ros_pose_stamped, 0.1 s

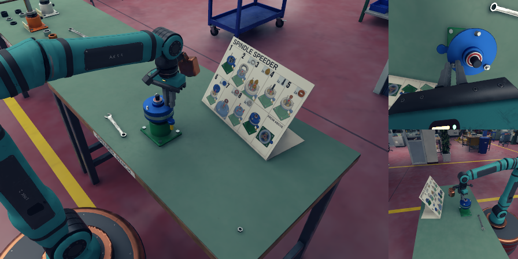R 542 76 154, 0 1 -100, -40 92 1, 12. Camera 118 -678 789, 43 61 -66, 82 -58 -1
pose: {position: {x: 0.5421, y: 0.0764, z: 0.1543}, orientation: {x: 0.204, y: -0.979, z: -0.003, w: 0.001}}
gripper: {position: 0.0119}

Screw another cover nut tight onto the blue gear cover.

pose: {position: {x: 0.5422, y: 0.0760, z: 0.1545}, orientation: {x: -0.113, y: -0.994, z: -0.001, w: 0.002}}
gripper: {position: 0.0001}
